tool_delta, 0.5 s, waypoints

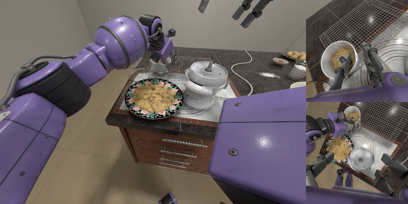R 203 45 397, -22 96 20, 97 20 12, 128. L 85 267 567, 39 76 52, 77 5 -64, 42. Camera 1261, 0 72 69, 100 0 0

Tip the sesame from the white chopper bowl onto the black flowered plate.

R500500500500500500501 L499501521500500500500
